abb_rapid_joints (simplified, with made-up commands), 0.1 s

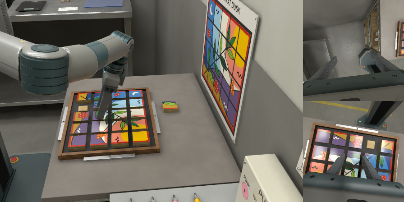R joints 90 46 -101 111 -77 88 62, 476 -243 49, -33 -1 -94, -2 100 0, 64. L joints 102 56 -73 108 -74 113 -124, 527 342 311, 0 0 -100, 0 -100 0, 128. Torso joints 672. Base. Camera 569 -1169 673, 8 84 -54, 100 -10 0
T_ROB_R: MoveAbsJ [89.8,46.5,-101.2,111.3,-77.4,88.1,62.3], v10, fine, tool0;
T_ROB_R: g_MoveTo 64.2;
T_ROB_L: MoveAbsJ [102.1,56.3,-73.0,108.2,-74.2,113.1,-123.8], v10, fine, tool0;
T_ROB_L: g_MoveTo 128.0;
Set_torso [671.8];
Set_base [0.0,0.0,0.0];

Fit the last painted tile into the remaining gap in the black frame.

T_ROB_R: MoveAbsJ [91.2,42.0,-100.2,106.1,-78.6,91.8,49.8], v300, fine, tool0;
T_ROB_L: MoveAbsJ [102.0,56.3,-73.0,108.0,-74.2,113.1,-123.9], v10, fine, tool0;
